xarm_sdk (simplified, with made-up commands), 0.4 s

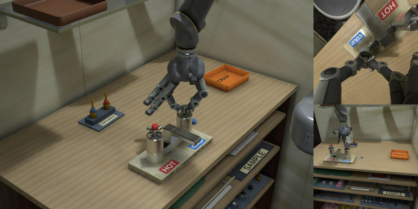R 583 -94 142, 0 0 -100, 71 70 0, 15, tips 0 -20 175, 30 116 165, 0 18 177, -30 116 165. Camera -88 923 860, 53 -68 -51, -79 -61 0
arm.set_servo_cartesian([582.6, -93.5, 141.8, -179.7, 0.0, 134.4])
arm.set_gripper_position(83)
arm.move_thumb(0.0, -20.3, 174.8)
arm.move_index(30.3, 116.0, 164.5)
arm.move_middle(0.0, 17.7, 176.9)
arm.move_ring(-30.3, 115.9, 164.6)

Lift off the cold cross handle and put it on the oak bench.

arm.set_servo_cartesian([594.0, -96.4, 188.6, -179.8, 0.0, 134.4])
arm.set_gripper_position(2)
arm.move_thumb(0.0, 1.8, 165.7)
arm.move_index(30.3, 109.0, 169.3)
arm.move_middle(0.0, -16.0, 159.6)
arm.move_ring(-30.3, 109.0, 169.3)
